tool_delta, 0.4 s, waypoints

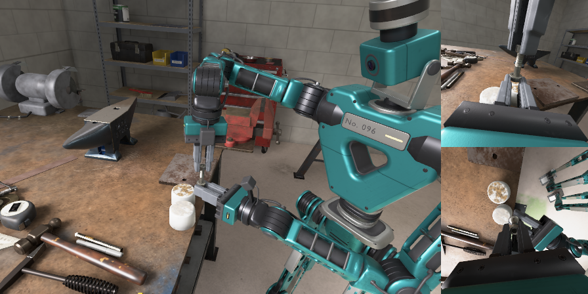R -25 347 560, -3 100 -1, 98 3 20, 17. L -25 418 558, -85 -3 52, 52 3 85, 17. Camera 518, 3 46 89, 100 -6 0

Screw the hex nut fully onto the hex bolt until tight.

R500500500500500499515 L500500500500500500483
